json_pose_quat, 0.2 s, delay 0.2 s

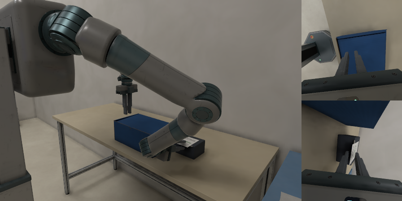R 585 -276 77, 96 1 -29, 29 0 96, 23. L 535 96 186, 0 0 -100, 100 -1 0, 20. Base. Camera -210 -812 528, 70 67 -23, 69 -72 0
{"right": {"position": [0.585, -0.276, 0.077], "rotation": [0.420, 0.565, 0.570, 0.424], "gripper": 0.023}, "left": {"position": [0.535, 0.096, 0.186], "rotation": [0.002, -0.709, -0.705, 0.000], "gripper": 0.020}, "base": [0.000, 0.000, 0.000]}

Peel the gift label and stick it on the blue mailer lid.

{"right": {"rotation": [0.419, 0.565, 0.573, 0.421], "gripper": 0.000}, "left": {"position": [0.535, 0.095, 0.186]}}
